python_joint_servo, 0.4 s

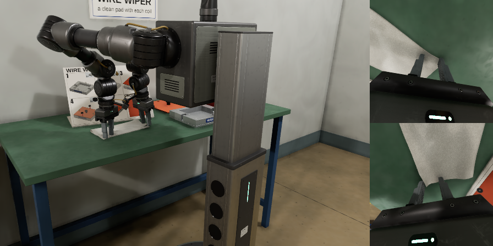R joints 96 -10 -122 95 -66 6 -76, 436 -20 23, 0 -18 -98, 100 -1 0, 36. L joints 98 23 -129 117 -54 -9 -156, 429 198 15, 0 0 -100, -42 91 0, 35. Torso joints 782. Base. Camera -686 864 481, 66 -68 -31, -71 -70 2
right.servo_j([1.683, -0.177, -2.136, 1.655, -1.152, 0.104, -1.327])
right.gripper.move(0.036)
left.servo_j([1.714, 0.404, -2.257, 2.049, -0.945, -0.151, -2.731])
left.gripper.move(0.035)
torso.move(0.782)
base.move(0.000, 0.000, 0.000)

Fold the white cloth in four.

right.servo_j([1.801, -0.140, -2.047, 1.747, -1.205, 0.188, -1.289])
left.servo_j([1.843, 0.427, -2.203, 2.135, -1.003, -0.049, -2.655])
left.gripper.move(0.056)
